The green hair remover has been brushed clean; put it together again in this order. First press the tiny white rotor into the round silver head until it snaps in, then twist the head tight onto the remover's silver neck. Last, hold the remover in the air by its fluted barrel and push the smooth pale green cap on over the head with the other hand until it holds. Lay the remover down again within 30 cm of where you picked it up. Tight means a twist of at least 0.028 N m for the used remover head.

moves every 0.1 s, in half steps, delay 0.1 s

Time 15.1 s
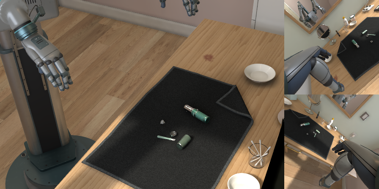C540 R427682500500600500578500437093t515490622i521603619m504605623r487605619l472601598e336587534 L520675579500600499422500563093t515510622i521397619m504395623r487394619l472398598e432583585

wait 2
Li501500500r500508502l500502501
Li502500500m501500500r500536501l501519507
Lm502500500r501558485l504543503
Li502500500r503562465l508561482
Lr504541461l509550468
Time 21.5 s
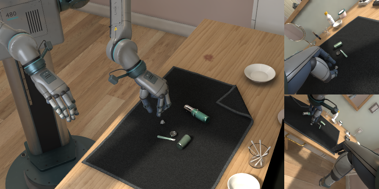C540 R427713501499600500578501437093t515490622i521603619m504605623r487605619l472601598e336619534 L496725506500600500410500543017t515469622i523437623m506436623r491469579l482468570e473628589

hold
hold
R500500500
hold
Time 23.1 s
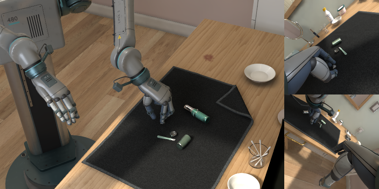C540 R427714500500600500578501437093t515490622i521603619m504605623r487605619l472601598e336620534 L499731507500600500410500543017t515469622i523437623m506436623r491469579l482468570e474631587

L505506502
L504506501
L504506501
L504506501
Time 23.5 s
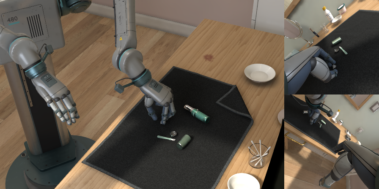C540 R427714500500600500578501437093t515490622i521603619m504605623r487605619l472601598e336620534 L500733507500600500410500543017t515469622i523437623m506436623r491469579l482468570e474632587

L504506501
L504506501
L505506502
L505506502
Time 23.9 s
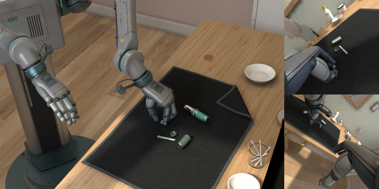C540 R427714500500600500578501437093t515490622i521603619m504605623r487605619l472601598e336620534 L501734507500600500410500543017t515469622i523437623m506436622r491469579l482468570e475633587

L504506501
L500500500
hold
Lt499500500
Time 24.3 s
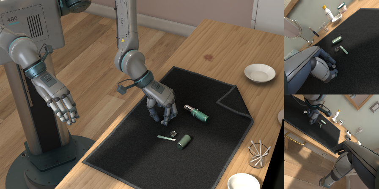C540 R427714500500600500578500437093t515490622i521603619m504605623r487605619l472601598e336620534 L501734507500600500410500543017t515468622i523437623m506436622r491469579l482468570e475633587

hold
hold
hold
L500500500
L500498500
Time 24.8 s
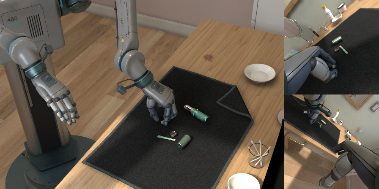C540 R427714500500600500578501437093t515490622i521603619m504605623r487605619l472601598e336620534 L501734507500600500410500543017t515468622i523437623m506436622r491469579l482468570e475633587

hold
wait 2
Lt500495500i500506499m500504501
hold
Lt500495500m500504500
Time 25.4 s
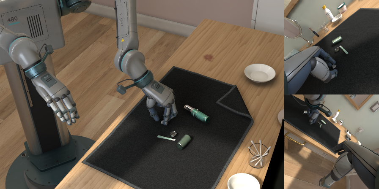C540 R427714500500600500578501437093t515490622i521603619m504605623r487605619l472601598e336620534 L501734507500600500410500543016t515468622i524438623m506437623r491469579l482468570e475633587

Lt500498499i500501500
Lt501496499i500502500m500503499r500501497l501500498
Lm500503499r500501496l501501497
Lt500497499l501501496
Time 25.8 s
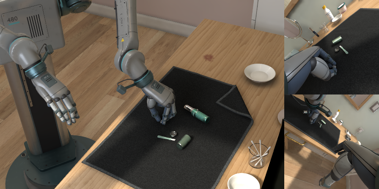C540 R427714500500600500578501437093t515490622i521603619m504605623r487605619l472601598e336620534 L501734507500600500410500543005t515462621i524443622m506441623r491469578l482468569e475633587

Lt500497499r500501496l501501496
Li500501500m500501500r500501496
Lr500501496l501500498
Lm500501500r500500497
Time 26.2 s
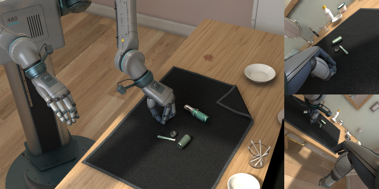C540 R427714500500600500578501437093t515490622i521603619m504605623r487605619l472601598e336620534 L501734507500600500410500543002t515460621i524444622m506443622r492470574l483469565e475633587

Li500501500m500501500r500500497
hold
Li500501500
L499490498t500498500m500501500
